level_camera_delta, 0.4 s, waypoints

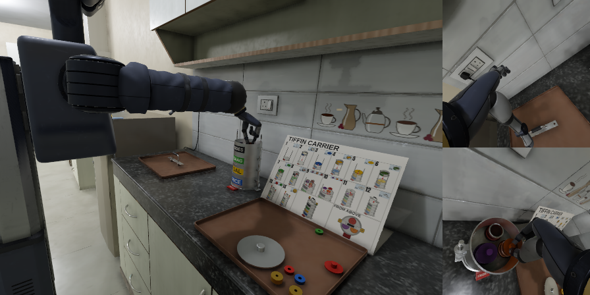R 140 200 978, 0 100 -1, 100 0 0, 2, tips 15 34 125, 16 56 126, 6 45 63, -10 43 56, -22 41 51. L -197 109 1244, 14 98 10, -79 17 -59, 96, tips 15 37 106, 21 -130 107, 4 -131 108, -13 -131 105, -30 -124 84. Base. Camera 426, 1 23 97, 100 -4 0

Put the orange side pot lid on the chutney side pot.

R500503499500500500498t503519494i503482492m500500500r500500500l500500500 L500500500t499500499i500500500m500500500r500500500l500500500 B500500500
